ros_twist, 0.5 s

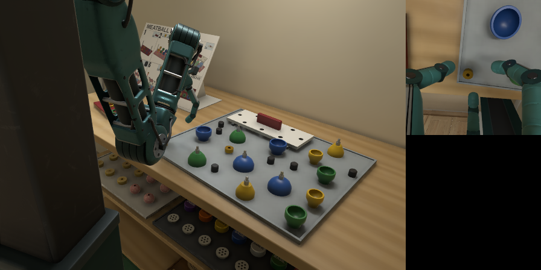R 426 26 95, 0 1 -100, -72 -69 0, 62, tips 0 -40 152, 34 20 153, -34 19 153. Base. Camera -317 -308 468, 84 28 -47, 33 -94 3

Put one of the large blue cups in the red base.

twist: {linear: {x: 0.101, y: -0.130, z: -0.027}, angular: {x: 0.00, y: 0.02, z: -0.56}}
gripper: {position: 0.062}
thumb: {thumb_x: 0.000, thumb_y: 0.000, thumb_z: 0.000}
index: {index_x: 0.000, index_y: 0.000, index_z: 0.000}
middle: {middle_x: 0.000, middle_y: 0.000, middle_z: 0.000}
cmd_vel: {linear: {x: 0.000, y: 0.000}, angular: {z: 0.000}}
